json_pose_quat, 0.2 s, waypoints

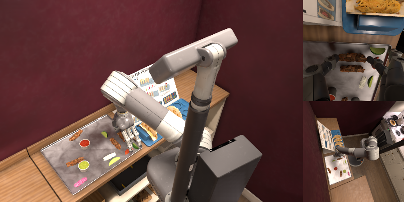R 499 122 919, -1 0 -100, -97 -23 1, 82, tips 0 -55 176, 30 107 171, 0 50 178, -30 103 172. Base. Camera -422 524 2083, 63 -39 -67, -48 -87 5
{"arm": {"position": [0.499, 0.122, 0.919], "rotation": [0.003, 0.785, -0.619, -0.004], "gripper": 0.082, "thumb": [0.000, -0.055, 0.176], "index": [0.030, 0.107, 0.171], "middle": [0.000, 0.050, 0.178], "ring": [-0.030, 0.103, 0.172]}, "base": [0.000, 0.000, 0.000]}

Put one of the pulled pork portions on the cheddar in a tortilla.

{"arm": {"position": [0.499, 0.121, 0.951], "gripper": 0.067, "thumb": [0.000, -0.050, 0.176], "index": [0.030, 0.105, 0.171], "middle": [0.000, 0.042, 0.178], "ring": [-0.030, 0.098, 0.175]}}
